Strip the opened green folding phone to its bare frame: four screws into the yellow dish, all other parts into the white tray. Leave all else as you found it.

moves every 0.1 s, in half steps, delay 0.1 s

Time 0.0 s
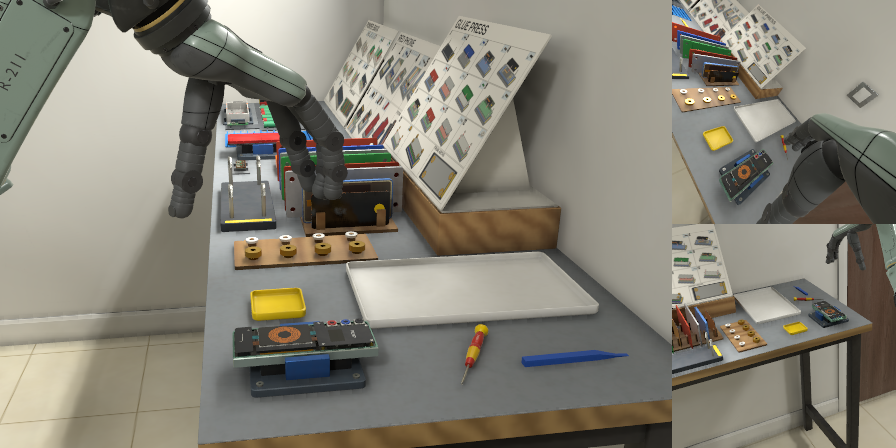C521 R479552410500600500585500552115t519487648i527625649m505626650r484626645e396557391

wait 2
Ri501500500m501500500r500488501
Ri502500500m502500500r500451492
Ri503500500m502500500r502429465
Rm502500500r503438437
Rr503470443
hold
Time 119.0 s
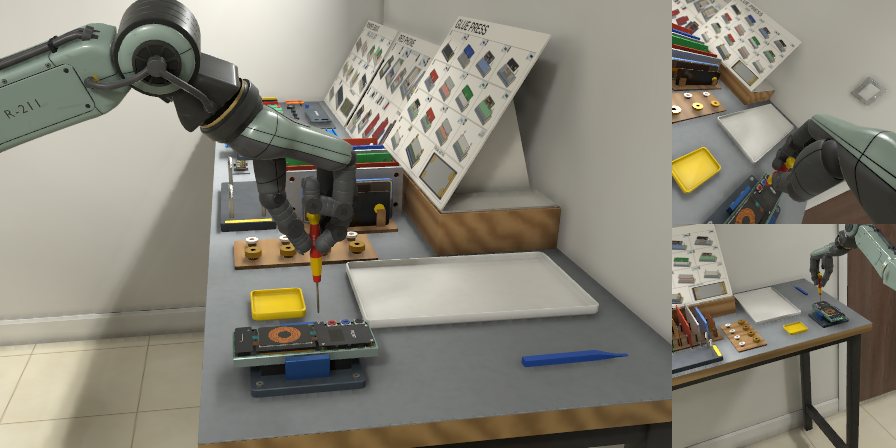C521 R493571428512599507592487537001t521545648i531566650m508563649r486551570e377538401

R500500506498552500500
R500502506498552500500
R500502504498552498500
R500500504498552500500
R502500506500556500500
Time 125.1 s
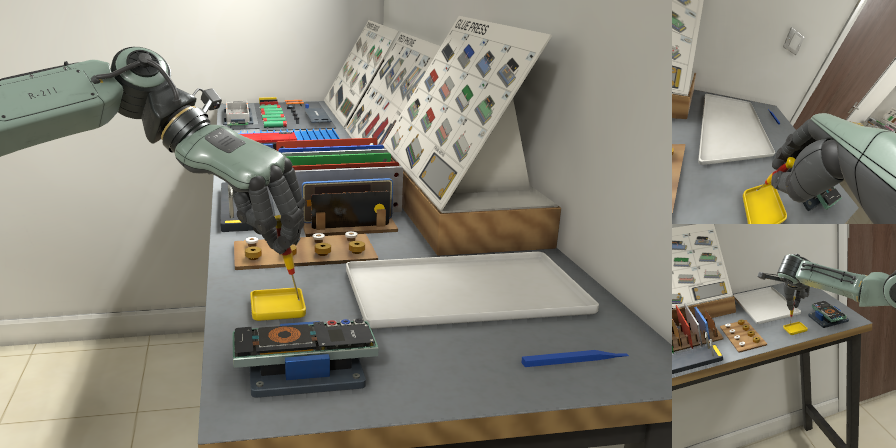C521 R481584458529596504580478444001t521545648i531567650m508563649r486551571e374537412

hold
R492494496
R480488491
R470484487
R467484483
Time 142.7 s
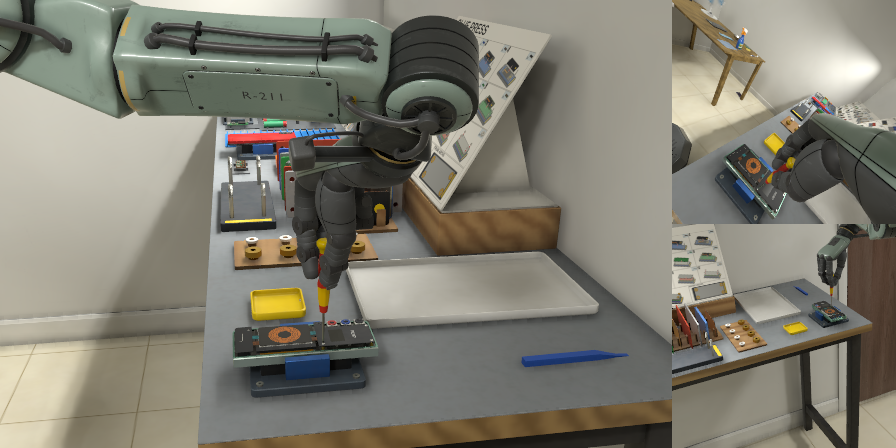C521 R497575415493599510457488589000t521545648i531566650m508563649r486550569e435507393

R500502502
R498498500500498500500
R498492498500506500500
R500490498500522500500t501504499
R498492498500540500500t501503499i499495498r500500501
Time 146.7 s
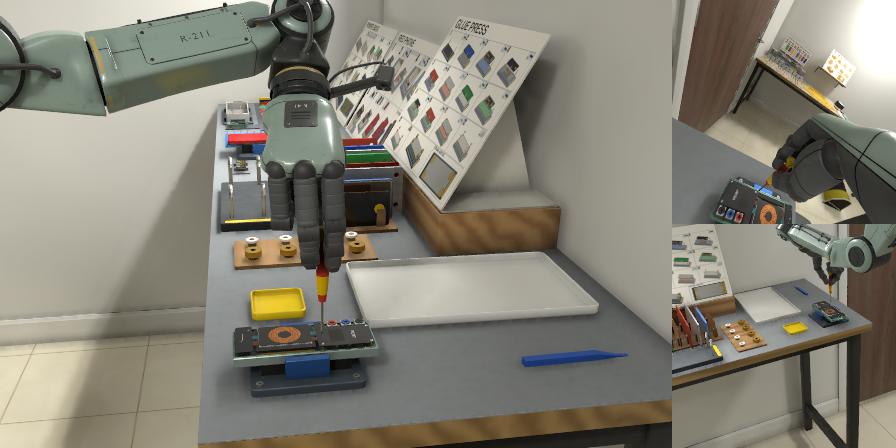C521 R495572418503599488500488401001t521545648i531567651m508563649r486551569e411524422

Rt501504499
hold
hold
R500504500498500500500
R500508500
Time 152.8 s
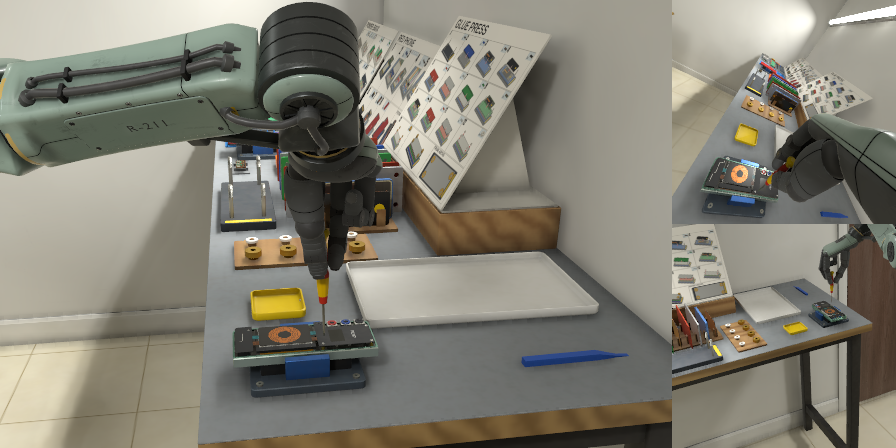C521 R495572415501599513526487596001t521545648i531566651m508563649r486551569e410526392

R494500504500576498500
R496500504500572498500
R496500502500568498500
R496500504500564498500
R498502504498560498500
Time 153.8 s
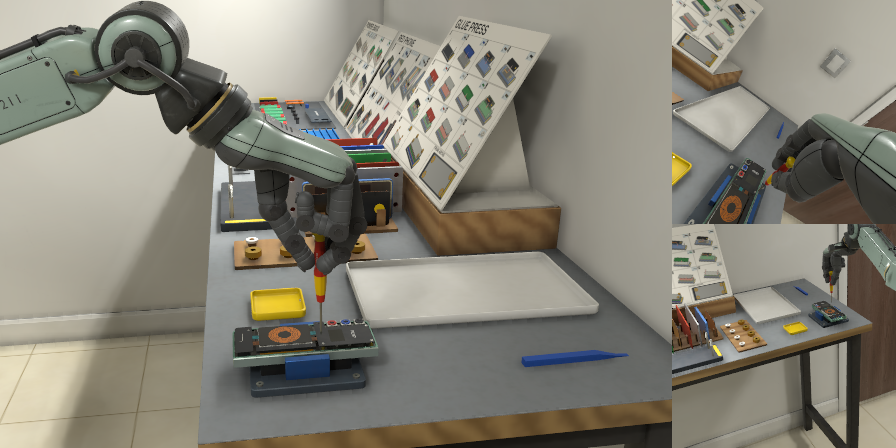C521 R494572416512599503599487508001t522545648i531566651m507563649r486551569e374538401

R500500504500552500500
R500500506500552500500
R502500506498556500500
R504500506498558500500
R504498504498560500500
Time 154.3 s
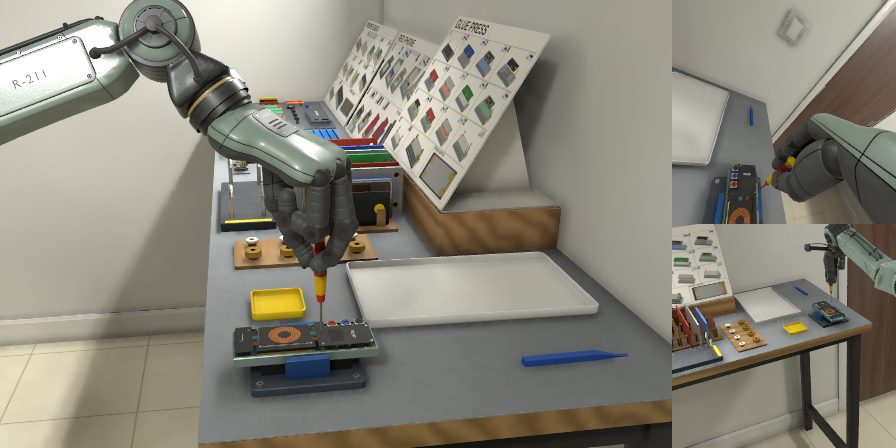C521 R494572417513599497590487457001t522545648i531566651m507563649r486551569e376538404

R504500504498566502500
R504500506498574502500
R506500506500578502500
R506500504500580502500
R506498502498580502500
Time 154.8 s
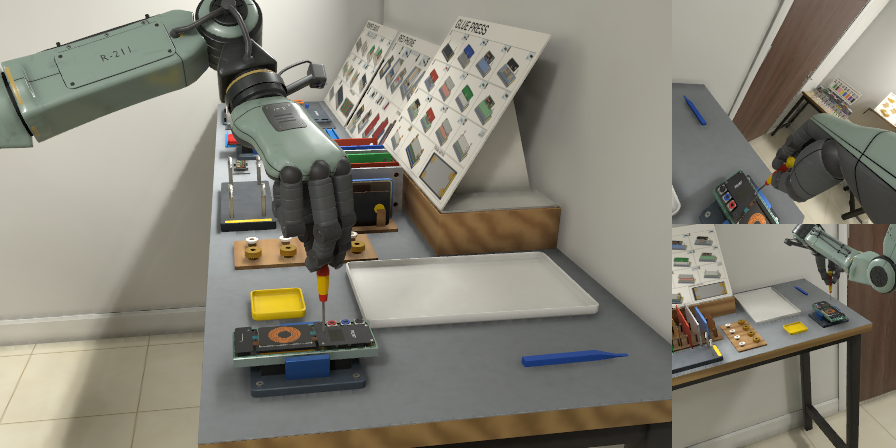C521 R495572418509599490543487410001t522545648i531566651m507563649r486551569e393533414

R504500504498566504500
R502502504500544504500
R502502500500524502500
hold
Rt501505499i498494498m501501500
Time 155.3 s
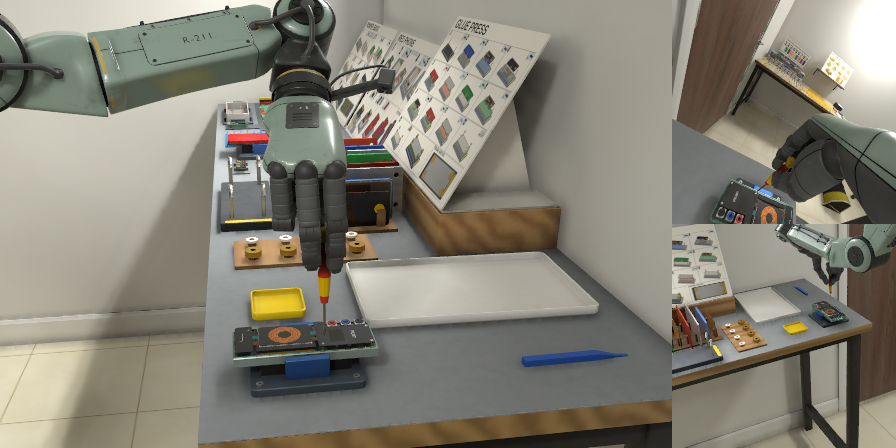C521 R496572418503599486500486401001t522545648i531566651m507563649r486551569e411523422

Rt500504499i499495498r500499501
hold
Rr500499502
hold
R498504500502500500500
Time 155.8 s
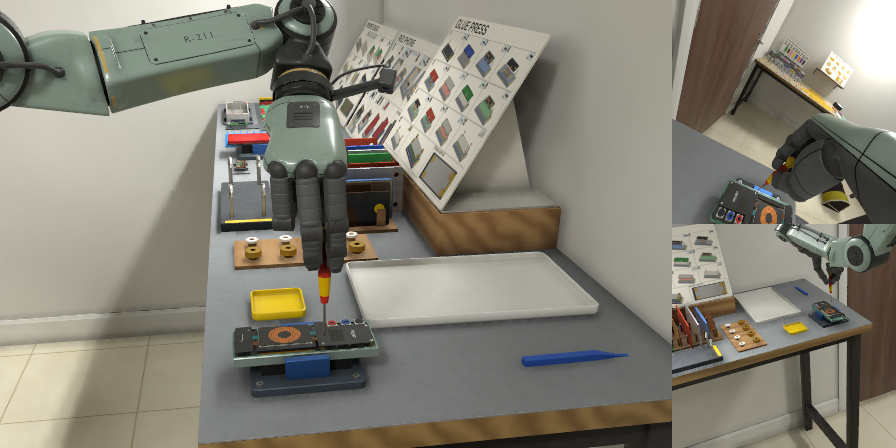C521 R496572418502599486500486401001t521545649i532566650m508564649r486550571e411523422

R498510500
R498514500502500498500
R500512500
R500508498
hold
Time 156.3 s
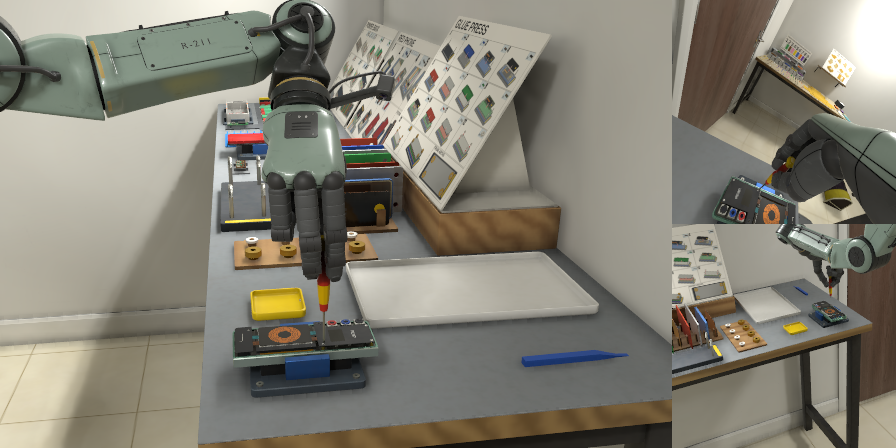C521 R495575418503599488500488401001t521545649i532566650m508564649r486550571e410524422

Rt501505499i498495498m500499500
hold
Rt502506498i498494498r500500499
Rr500501498
hold
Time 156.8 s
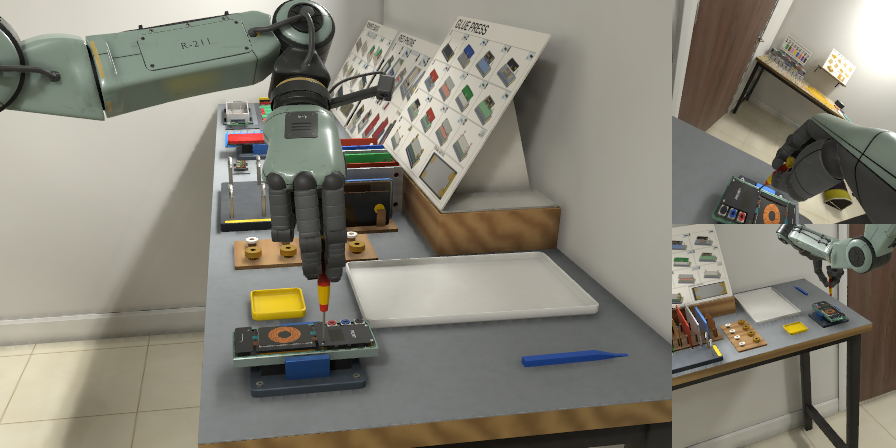C521 R495575418503599488500488401001t522545648i531566650m508563649r486550571e410524422

hold
R498502500500486502500
R498502500500464502500
R496504500500442500500
R492504498500426500500
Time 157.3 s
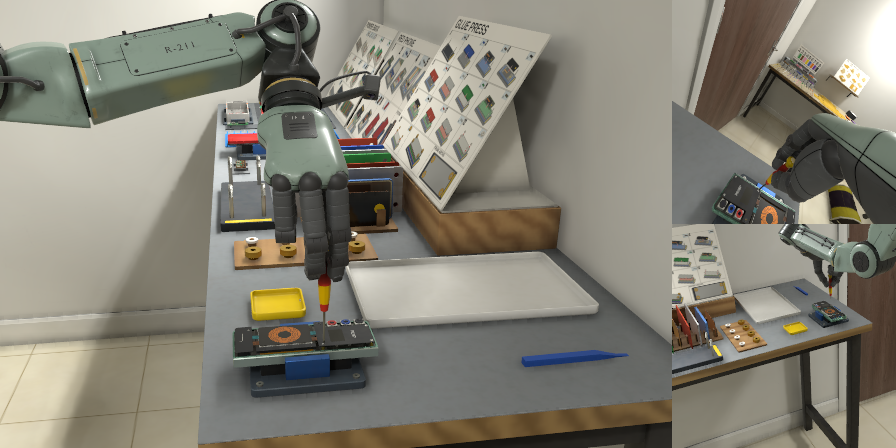C521 R496575418504599488518488402001t522545648i531566650m508563649r486551570e406526420

R492504496500420500500
R494504496500422498500
R496504496502426498500
R496504494502428500500
R496504494500434498500
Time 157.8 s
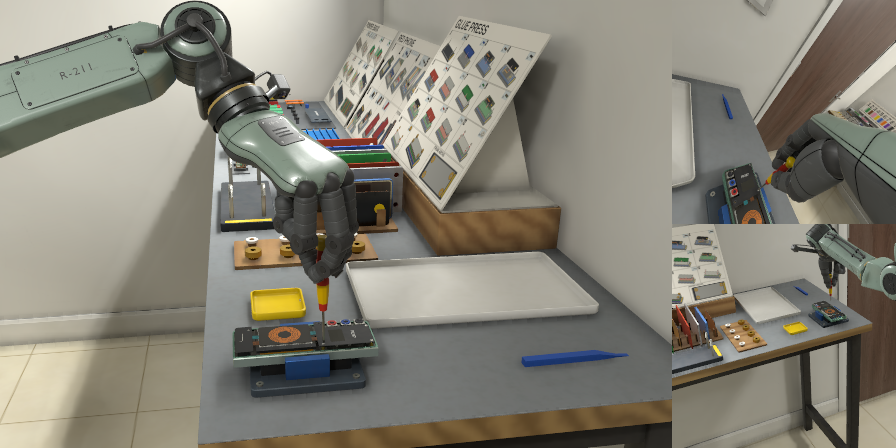C521 R494575418511599495578488438001t522545648i531566650m508563649r486551570e384536409

R498504496500442498500
R498504496500446498500
R498504496502446500500
R500504496502446500500
R500504494500448500500
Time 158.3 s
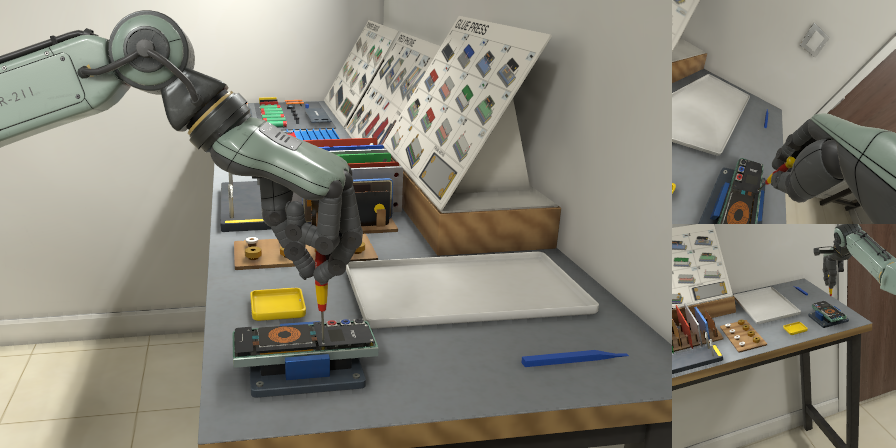C521 R494575417512599501599488488001t522545648i531566650m508563649r486551570e374538402

R500504494500448500500
R500504496502448500500
R500504496502446500500
R502504496500442500500
R504504496500442500500
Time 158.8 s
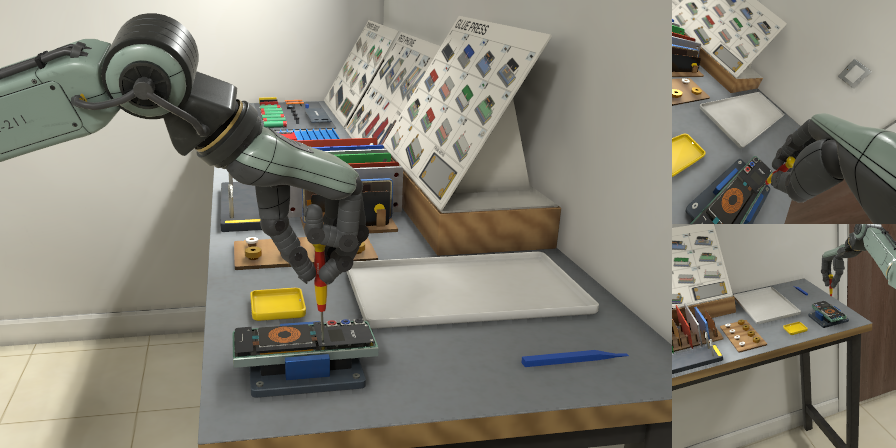C521 R494575416511599507592488537001t522545648i531566650m508563649r486551570e377538400

R502504496500442502500
R502504496500434502500
R504504496502426502500
R506504496502422502500
R506504496500424502500
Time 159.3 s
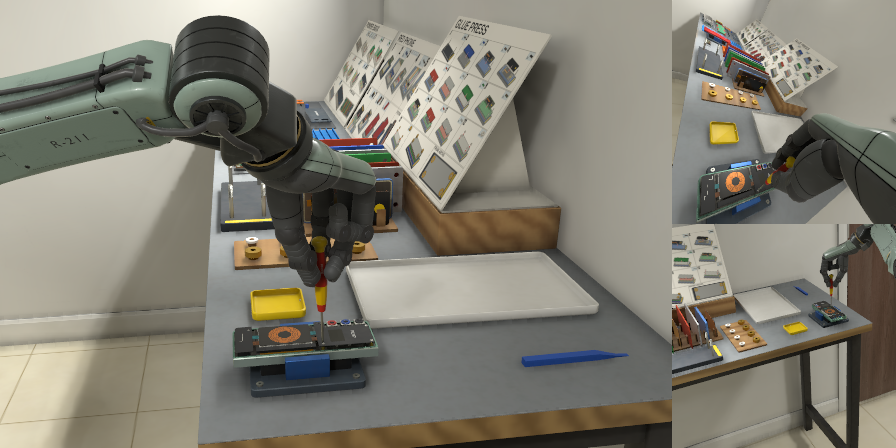C521 R495575416505599512552488584001t522545648i531566650m508563649r486551570e394533395

R506504498500426502500
R506502500500426502500
R504502500500432502500
R504504500500438502500
R504504502500440500500
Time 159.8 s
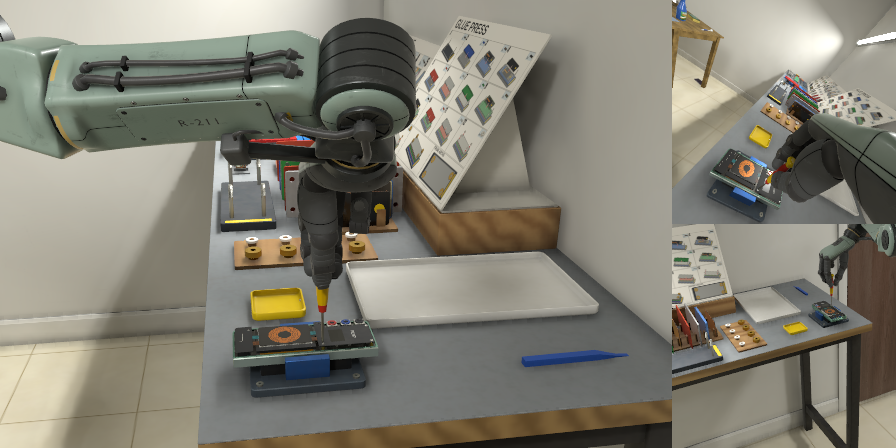C521 R496575415496599512488488599001t522545648i531566650m508563649r486551570e420520391

R504504502500442500500
R504502502498446502500
R502502504498454502500
R500502502500474500500
hold
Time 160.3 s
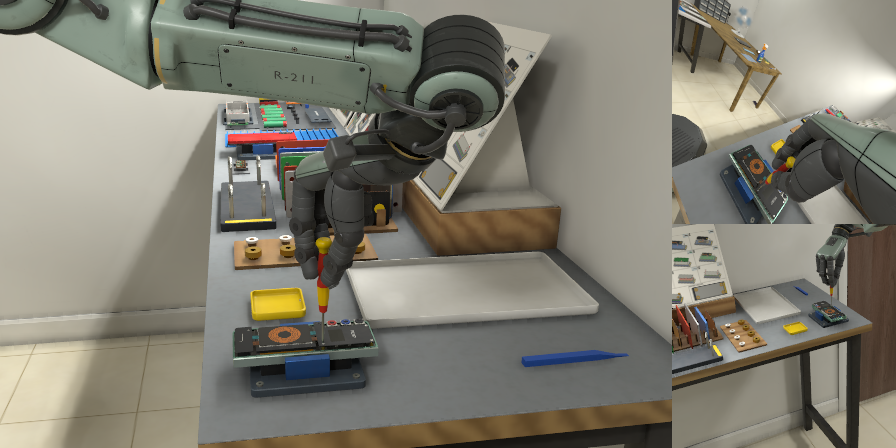C521 R497575416491599509444487582001t522545648i531566650m508563649r486551570e440502394

R498494498498506500500
R500490500498516500500
R500492500500530500500t500504499
R498494498500544500500i498495498r500500501
R494496498500552500500r500499501
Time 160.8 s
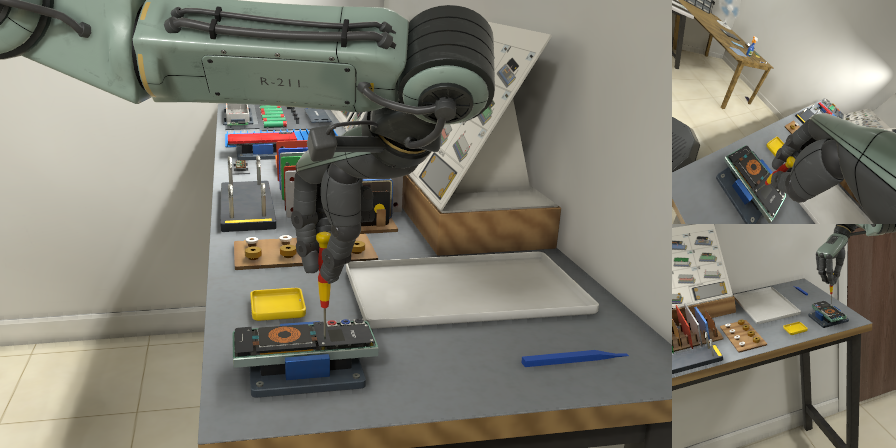C521 R497573416492599510458488590001t522545648i531566650m508563649r486551570e436506393

R494496498502556500500t500505499i498494498
R494496498502562500500t501506498
R494496498500564500500r500500499
R494496500500568498500r500501499
R496498502500574498500
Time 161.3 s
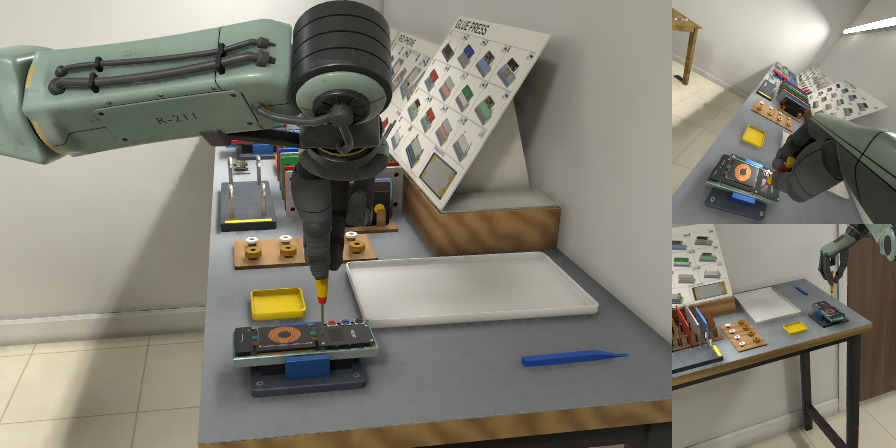C521 R496572415498599512513488598001t522545648i531567650m508563649r486550570e415523391

R494498502500578500500
R494498502500576498500
R496500504500572498500
R496502504500570498500
R496502504500566498500
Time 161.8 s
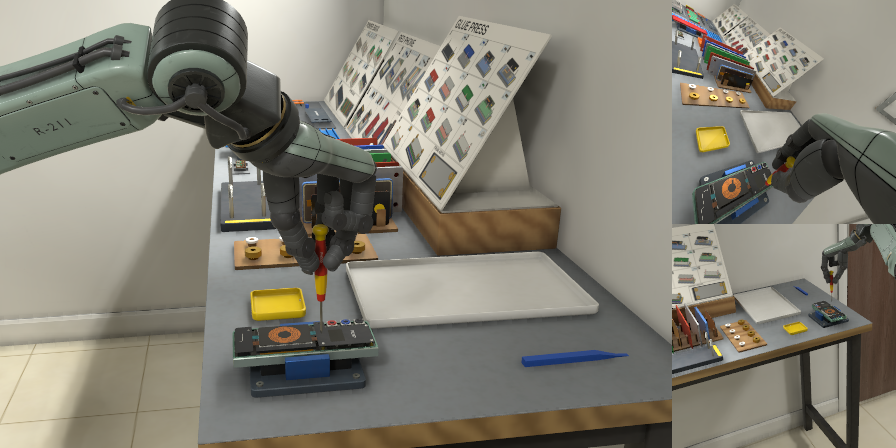C521 R495571416507599510574488566001t522545648i531567650m508563649r486551570e390535396

R498502504498560498500
R498500504498556500500
R498500504498556500500
R500500504498554498500
R500502504498554498500
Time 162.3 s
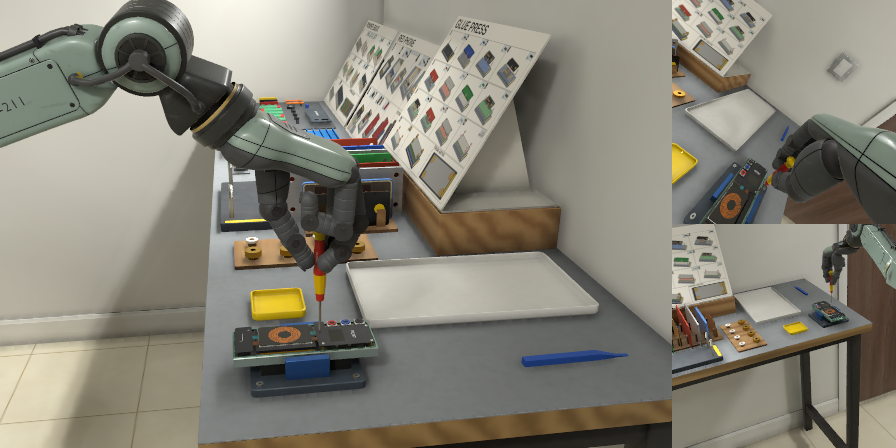C521 R494572416511599505598489515001t522545648i531567650m508563649r486551570e376538400

R500502504498554500500
R500500506498552500500
R502500506498554500500
R502502504500558500500
R502500504500560500500
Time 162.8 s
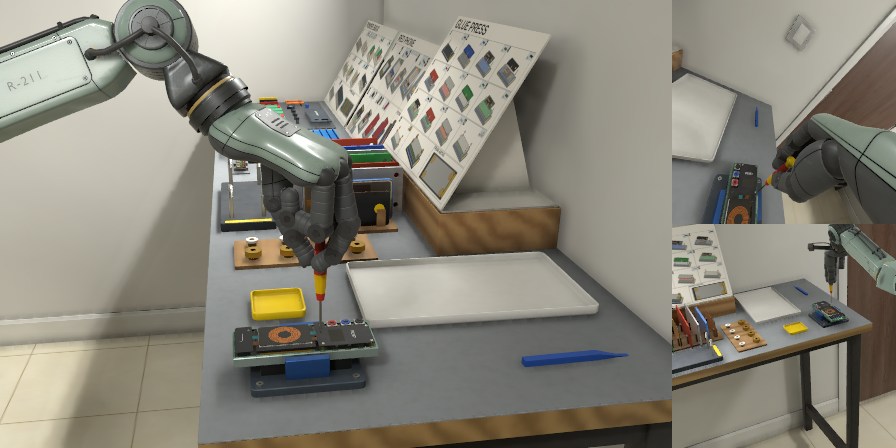C521 R494572417512599499593488464001t522545648i531567650m508563649r486551570e375538403

R502500506498562500500
R504500506498568502500
R504500506498576502500
R506500504498580502500
R506500504500580502500
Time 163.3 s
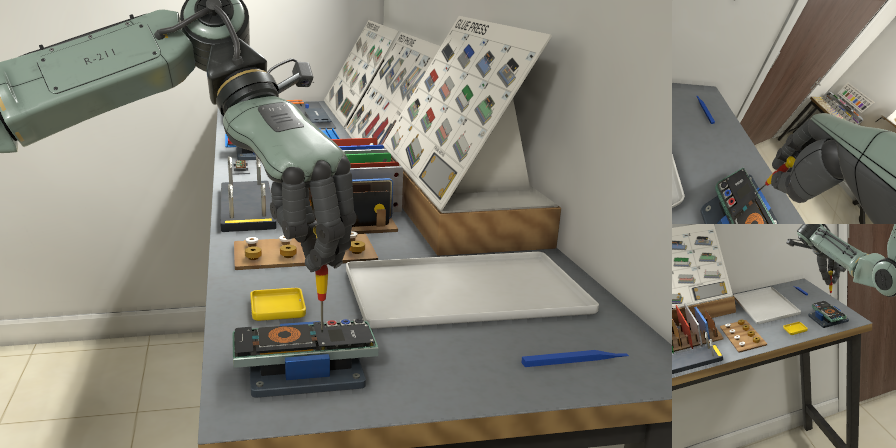C521 R495572418510599491551487415001t522545648i531567650m508563649r486551570e389534412

R506498504500578504500
R504500504500560504500
R502502502500536504500
R500502500500516502500
hold
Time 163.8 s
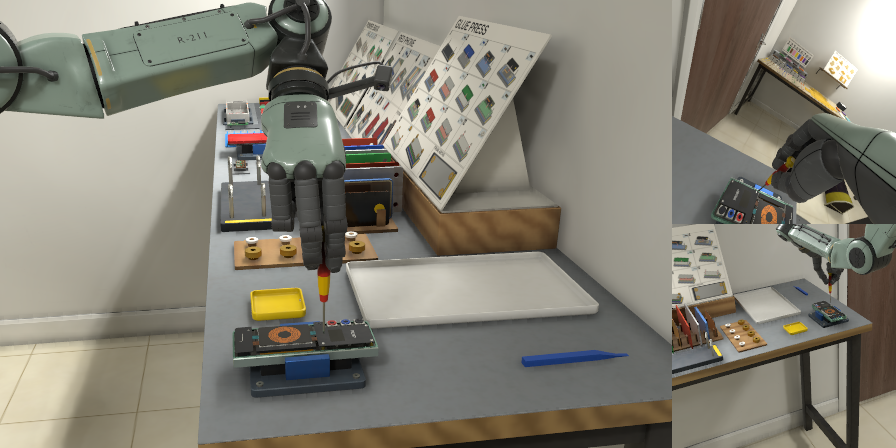C521 R495572418503599488500488401001t522545648i531567650m508563649r486551570e410524421

R500498500500500502500
hold
hold
hold
R500504500496500500500
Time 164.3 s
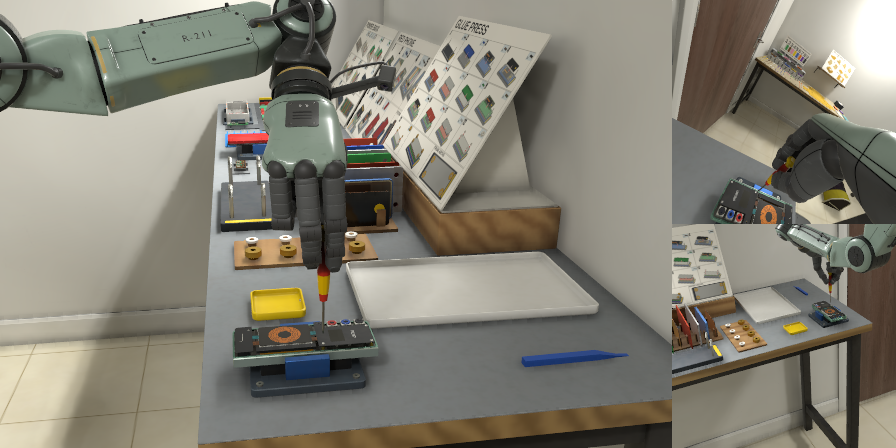C521 R496572418503599488500488401001t522545648i531567650m508563649r486551570e411523422

R500508500494500500500
R500510502
R500512502
R500510500
R498508500
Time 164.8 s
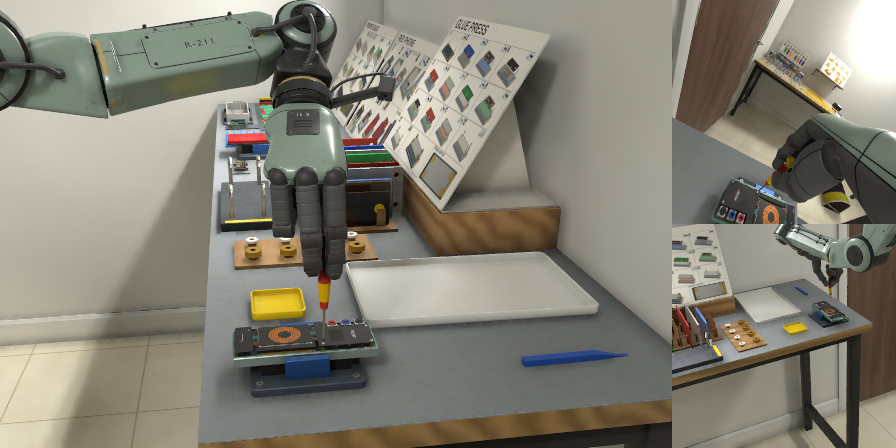C521 R496575418503599485500485401001t522545648i531567650m508563649r486551570e411523422

hold
hold
hold
hold
R498504498500478500500
R496504498500454500500
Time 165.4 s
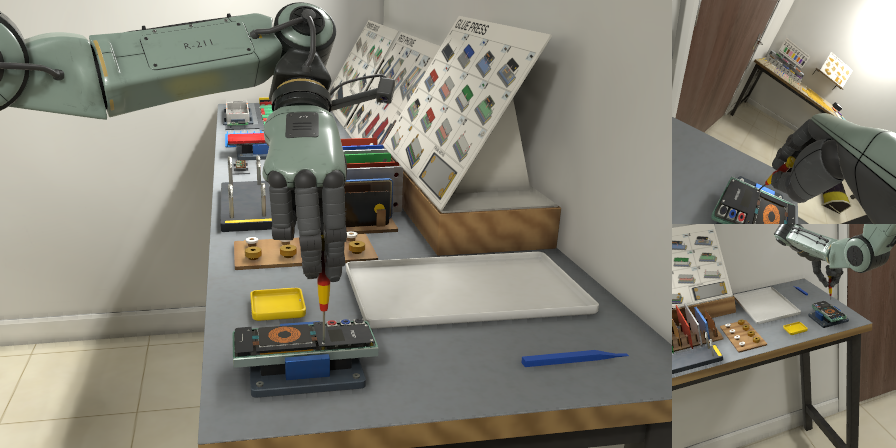C521 R495575418503599485500485401001t522545648i531567650m508563649r486551570e411523422

R492504498500434500500
R492504496500422500500
R492504494500418498500
R494504494500424498500
R496504494500428498500
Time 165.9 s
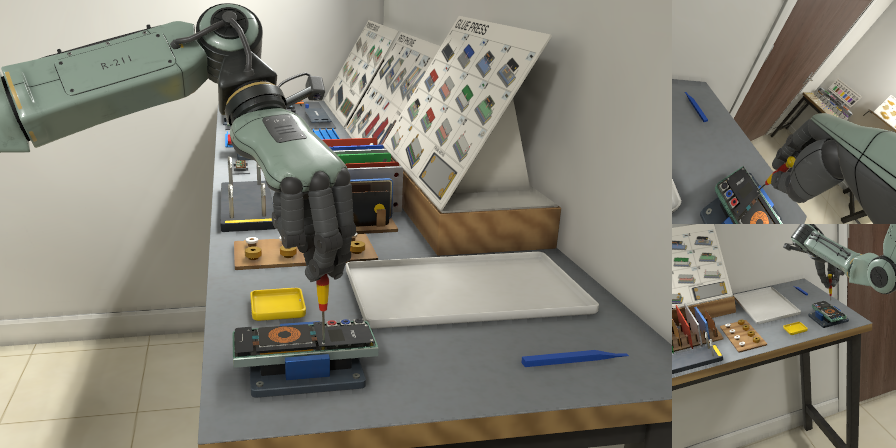C521 R495575418511599489557485419001t522545648i531567650m508562649r486551570e389534412

R498504494500430498500
R496504494500438498500
R496504496500446498500
R498504496502448500500
R500504494502446500500
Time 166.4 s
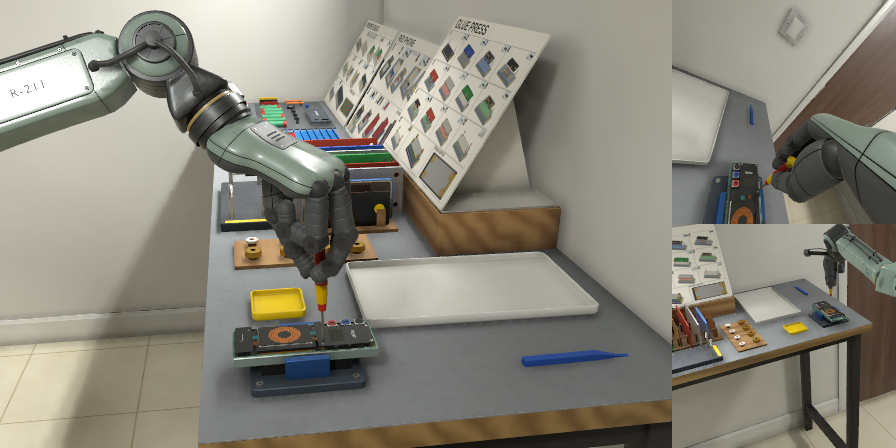C521 R494575417515599497593485467001t522545648i531567650m508562649r486551570e374538403

R500504494500448500500
R500504494500450500500
R500504494502450500500
R502504494502450500500
R502504496500448500500
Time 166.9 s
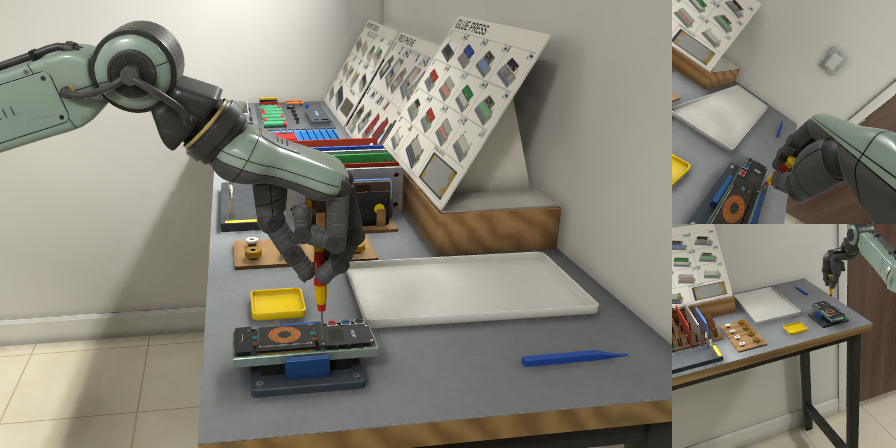C521 R494575416514599505598485514001t522545648i531567650m508562649r486551570e372538401

R502504496500446500500
R502504496500444500500
R502504494502444500500
R504504494502438502500
R506504496500428502500
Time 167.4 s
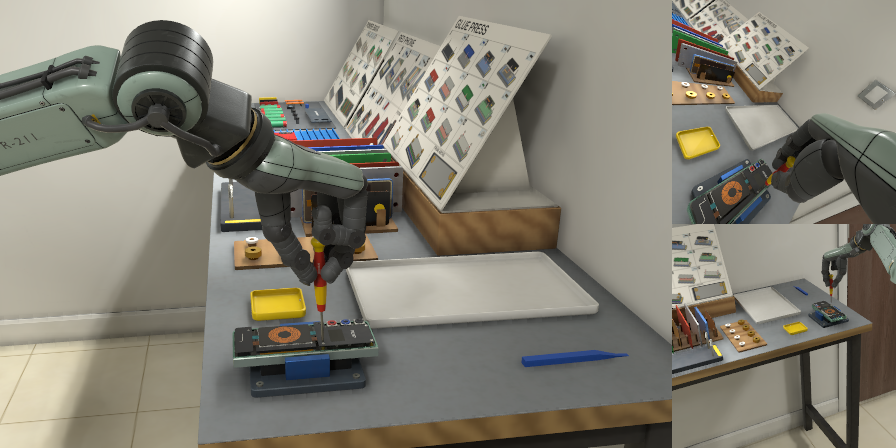C521 R494575416511599512578484560001t522545648i531567650m508562649r486551570e383536397

R508504496500422502500t500505499i499494498
R508504496500424502500
R506504498500428502500
R504504500500430502500
R504504500500436502500
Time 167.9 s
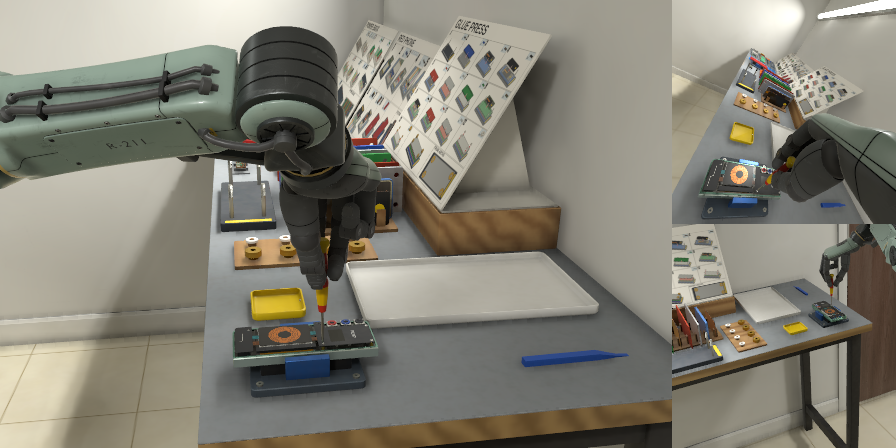C521 R496575415501599515522485596001t522545648i531567650m508563649r486551570e409527391

R504504500500442502500
R504504500500446500500
R504504502500446500500
R504504502498450502500
R504504502498458502500
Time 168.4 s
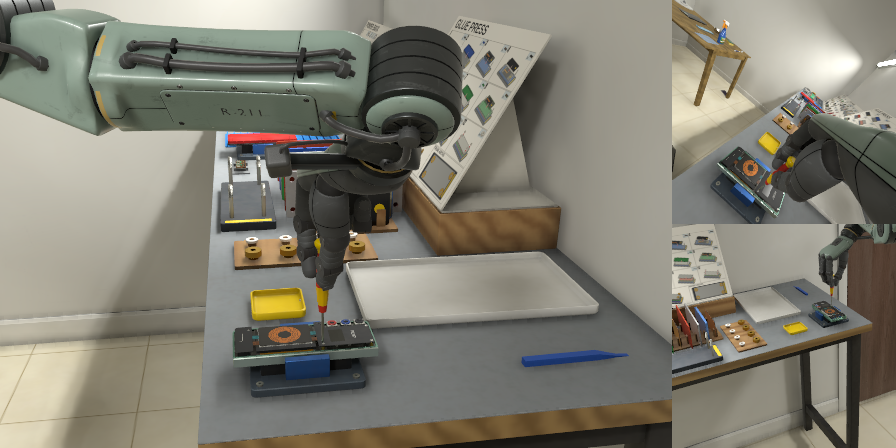C521 R496575415493599514468484593001t522545648i531567650m508563649r486551570e431511391

R502504502500462500500
R500502502500474500500
hold
R500498500498502500500
R498492498498510500500
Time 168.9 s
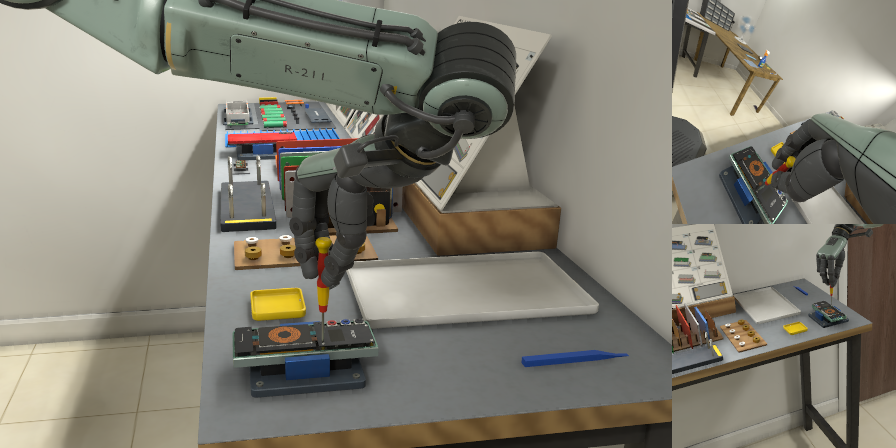C521 R497575416489599512443484581001t522545648i531567650m508563649r486551570e443497393

R498490498500524500500t500504499
R498494500500538500500i499495498
R496496498500544500500r500499501
R494496498500544500500t500506499i498494498
R494498500502550500500
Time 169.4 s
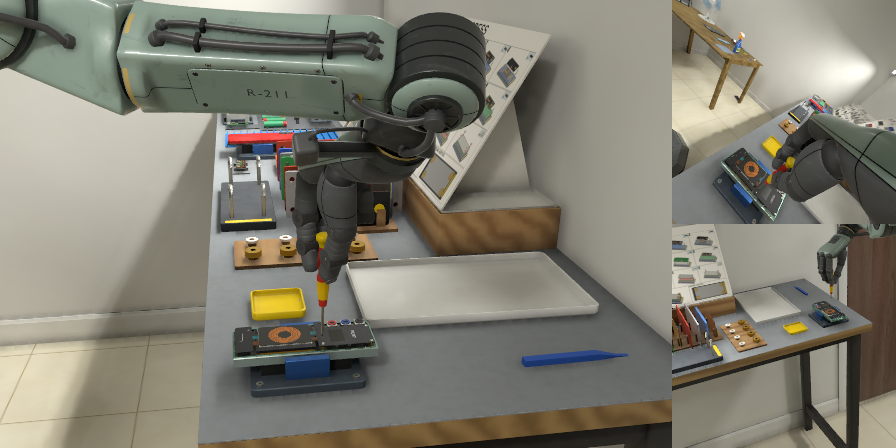C521 R496573415492599513466485593001t522544649i532566650m508563649r486551570e432510391

R496498500502558500500r500501499
R494496498500560500500
R494496498500564498500t501505498
R494498500500570498500
R494498504500574498500
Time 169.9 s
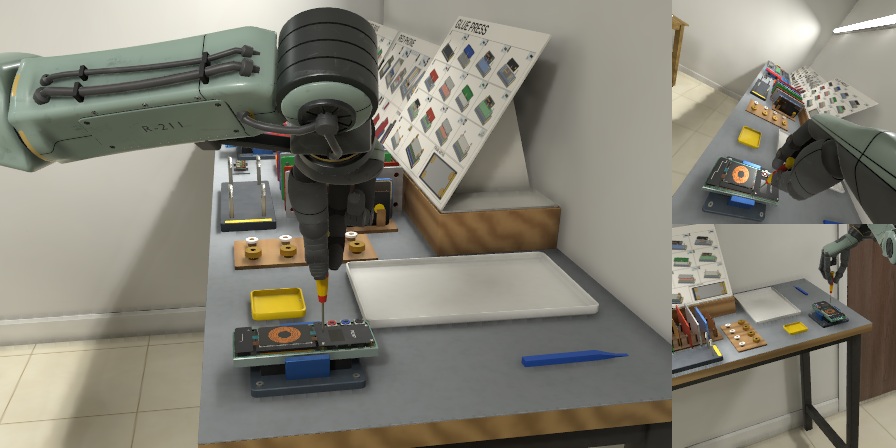C521 R496572415500599515519485597001t521545649i531567651m508563649r486551569e411526391

R494500504500574498500
R494502504500572500500
R496502504500570500500
R498500504500568498500
R498500504498560498500
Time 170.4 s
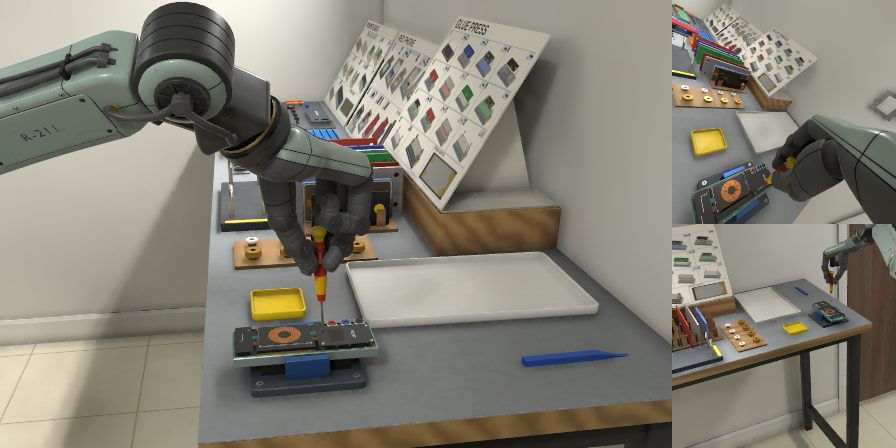C521 R494572416509599512577486562001t522545649i531567651m508563649r486551569e386536397

R498502504498554498500
R498502504498552498500
R498500504498552498500
R500500506498552500500
R500502506498550500500
